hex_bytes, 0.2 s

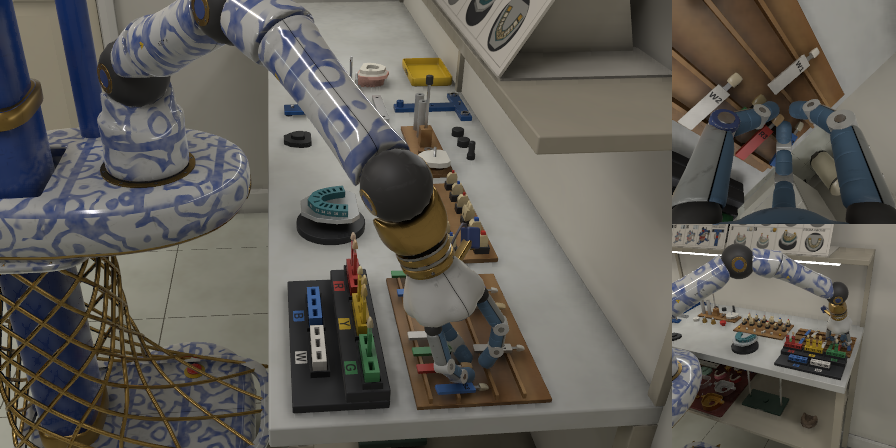R 162 572 638, 40 92 -2, 42 -20 -89, 14, tips 0 -15 147, 13 7 146, -14 8 146. Base. Camera 596, 0 52 86, 100 0 0

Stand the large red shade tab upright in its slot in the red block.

800800800800800800EEE8008297F97DE7EE8028277ED800800800800
